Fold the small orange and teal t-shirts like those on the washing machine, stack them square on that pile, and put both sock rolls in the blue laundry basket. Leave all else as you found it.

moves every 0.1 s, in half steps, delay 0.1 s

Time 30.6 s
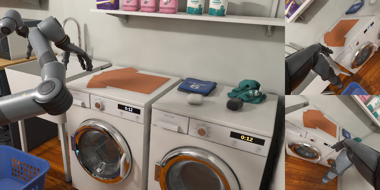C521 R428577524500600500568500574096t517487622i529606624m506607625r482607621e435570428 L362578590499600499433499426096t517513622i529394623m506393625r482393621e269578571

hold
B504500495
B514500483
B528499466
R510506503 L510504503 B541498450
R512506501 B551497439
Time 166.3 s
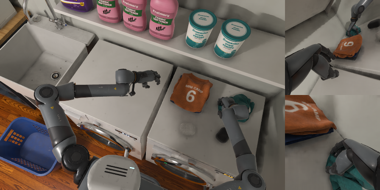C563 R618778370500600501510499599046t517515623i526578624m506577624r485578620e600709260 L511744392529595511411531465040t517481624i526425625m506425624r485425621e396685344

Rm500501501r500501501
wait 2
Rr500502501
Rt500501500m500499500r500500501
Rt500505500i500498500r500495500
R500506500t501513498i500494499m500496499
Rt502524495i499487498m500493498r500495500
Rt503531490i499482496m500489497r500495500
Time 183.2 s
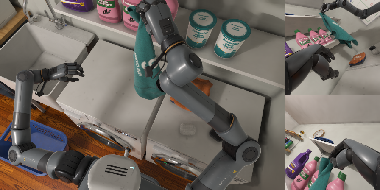C563 R497600371460542581482409538000t517548619i524554623m506557625r487551621e577662286 L415712386572567518435574484040t517481624i526425625m506425624r485425621e362724293

hold
hold
hold
hold
hold
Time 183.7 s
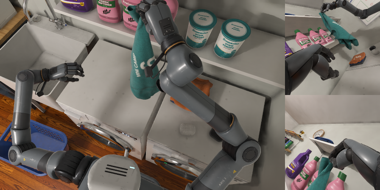C563 R497600371460542581482409538000t517548619i524554623m506557625r487551621e577662286 L415712386572567518435574484040t517481624i526425625m506425624r485425621e362724293

hold
hold
hold
hold
hold
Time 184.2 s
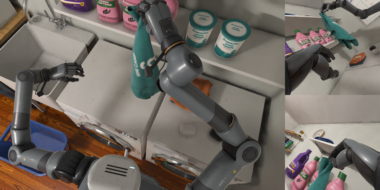C563 R497600371460542581482409538000t517548619i524554623m506557625r487551621e577662286 L415712386572567518435574484040t517481624i526425625m506425624r485425621e362724293

hold
hold
hold
hold
hold
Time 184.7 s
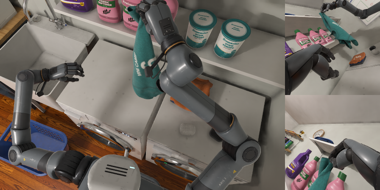C563 R497600371460542581482409538000t517548619i524554623m506557625r487551621e577662286 L415712386572567518435574484040t517481624i526425625m506425624r485425621e362724293

hold
hold
hold
hold
hold
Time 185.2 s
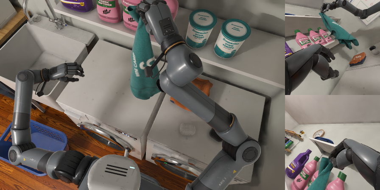C563 R497600371460542581482409538000t517548619i524554623m506557625r487551621e577662286 L415712386572567518435574484040t517481624i526425625m506425624r485425621e362724293

hold
L508502502492500496500t500501500e506510504
L518506504484500494500t500502500i500499500m500499500r500499500e510516512
L528508508476500492500e508512514
L532512510470500490500t500502500i500498500m500498500r500498500
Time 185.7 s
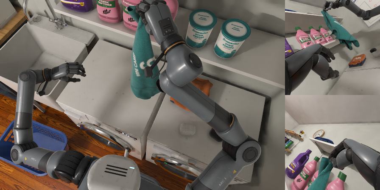C563 R497600371460542581482409538000t517548619i524554623m506557625r487551621e577662286 L418713386575566511438575476042t517482624i526425625m506424624r485424621e364726295

L534512508468500488500e508508516
L536512508468500488500i500498500e514518516
L536512508470502488500t500501500m500499500r500499500
L536514510470502488500t500502500m500499500r500499500
L536514510468500488500i500499500r500499500e510512514
